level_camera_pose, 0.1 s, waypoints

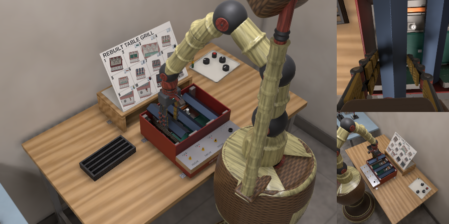R 2 1325 1292, 1 100 0, 76 -1 65, 55. Base. Camera 1503, 0 70 71, 100 0 0
R500831573501600500576499565055 B500500500

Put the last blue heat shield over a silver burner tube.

R500834573500600500575500566045 B500499500
